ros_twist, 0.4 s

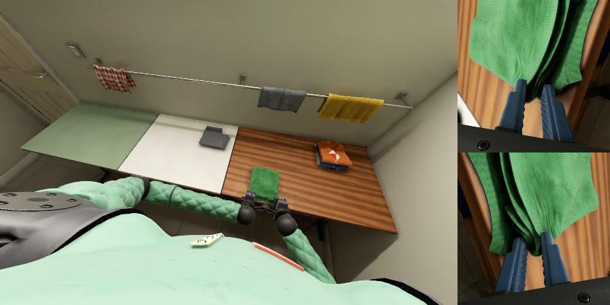R 479 -172 36, 76 11 -64, 64 1 77, 17. L 479 -32 36, 76 -10 -64, -65 0 -76, 17. Base. Camera 128 16 897, 57 14 -81, 24 -97 0

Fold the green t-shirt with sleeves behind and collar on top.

right_twist: {linear: {x: -0.038, y: -0.001, z: 0.001}, angular: {x: 0.00, y: 0.00, z: 0.00}}
right_gripper: {position: 0.016}
left_twist: {linear: {x: -0.042, y: 0.000, z: 0.000}, angular: {x: 0.00, y: 0.00, z: 0.00}}
left_gripper: {position: 0.017}
cmd_vel: {linear: {x: 0.000, y: 0.000}, angular: {z: 0.000}}
